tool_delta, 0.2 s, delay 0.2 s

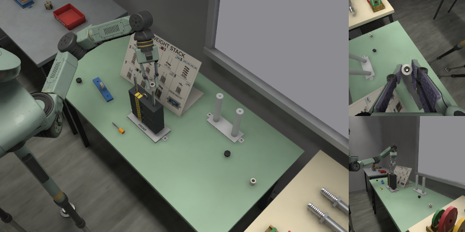R -101 1070 903, 13 83 -55, -97 0 -23, 22. Base. Camera 1418, -1 82 57, 100 1 0

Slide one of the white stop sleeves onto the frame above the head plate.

R485500524500500500478 B500500500
